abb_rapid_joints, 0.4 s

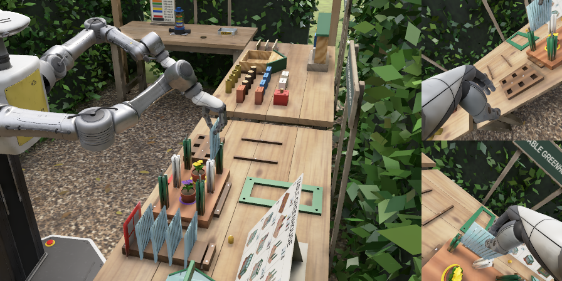R joints 85 21 -63 75 48 -85 71, 787 52 264, 3 1 -100, 100 -5 3, 0, tips 17 42 134, 25 58 135, 7 57 135, -11 56 131. L joints 29 99 -29 127 72 -54 45, 560 440 240, 1 -1 -100, -100 9 -1, 42, tips 14 -22 134, 25 -80 135, 6 -80 135, -11 -80 132. Torso joints 675. Base. Camera 976 -1226 926, -14 86 -48, 99 15 -1
T_ROB_R: MoveAbsJ [85.3,20.8,-63.2,74.8,47.7,-84.7,71.3], vmax, fine, tool0;
T_ROB_R: g_MoveTo 0.0;
T_ROB_R: Set_thumb [17.1,41.8,134.0];
T_ROB_R: Set_index [24.5,57.9,135.2];
T_ROB_R: Set_middle [6.7,57.4,135.0];
T_ROB_R: Set_ring [-11.1,56.1,131.5];
T_ROB_L: MoveAbsJ [28.6,99.2,-28.6,127.2,72.0,-53.8,45.2], vmax, fine, tool0;
T_ROB_L: g_MoveTo 42.0;
T_ROB_L: Set_thumb [13.8,-21.5,133.9];
T_ROB_L: Set_index [24.5,-79.8,135.2];
T_ROB_L: Set_middle [6.1,-79.6,135.5];
T_ROB_L: Set_ring [-11.1,-80.1,131.8];
Set_torso [675.5];
Set_base [0.0,0.0,0.0];

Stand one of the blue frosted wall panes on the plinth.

T_ROB_R: MoveAbsJ [84.6,20.6,-65.1,74.3,47.7,-82.9,72.1], vmax, fine, tool0;
T_ROB_R: Set_thumb [15.1,53.9,129.9];
T_ROB_R: Set_index [23.1,50.4,132.3];
T_ROB_R: Set_middle [6.5,55.4,133.7];
T_ROB_R: Set_ring [-11.1,55.1,131.1];
T_ROB_L: MoveAbsJ [28.9,99.3,-28.5,127.1,72.4,-54.0,45.0], vmax, fine, tool0;
T_ROB_L: Set_thumb [13.7,-21.6,133.8];
T_ROB_L: Set_index [24.5,-79.9,135.2];
T_ROB_L: Set_middle [6.1,-79.5,135.5];
Set_torso [673.2];
Set_base [-0.1,0.0,0.0];
